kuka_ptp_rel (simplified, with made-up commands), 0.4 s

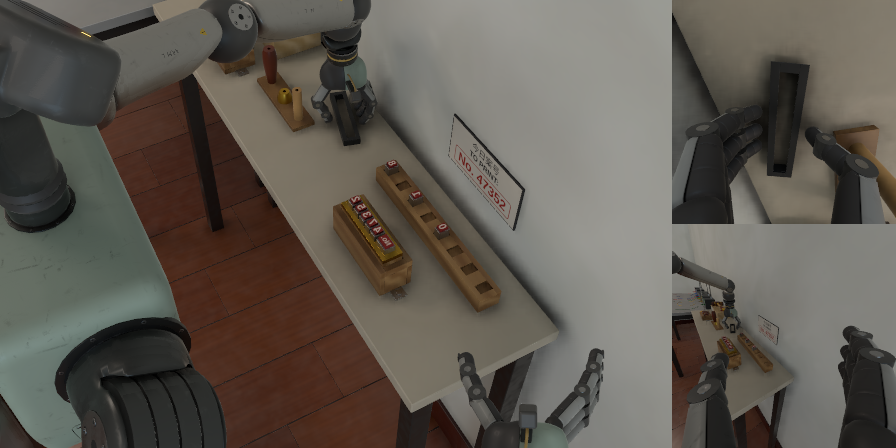R joints -27 53 32 125 -38 24 137, 493 -275 1142, 63 77 -7, 77 -61 20, 126, tips 0 -75 145, 23 74 147, 0 74 147, -23 74 147. L joints 81 29 -129 22 -60 35 81, 650 506 841, 2 0 -100, -97 26 -2, 49, tips 0 34 145, 23 -33 146, 0 -33 147, -23 -33 146. Torso joints 782. Base. Camera 82 -603 1989, 28 57 -77, 89 -45 -1

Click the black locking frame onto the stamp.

L: PTP_REL {A1 -0.05, A2 0.03, A3 0.01, A4 -0.05, A5 0.02, A6 0.02, A7 -0.05}
L: GRIP(37.6)
L: SET_thumb({thumb_x 0.0, thumb_y -7.5, thumb_z -0.1})
L: SET_index({index_x 0.0, index_y 7.1, index_z 0.3})
L: SET_middle({middle_x 0.0, middle_y 6.5, middle_z 0.4})
L: SET_ring({ring_x 0.0, ring_y 7.1, ring_z 0.3})
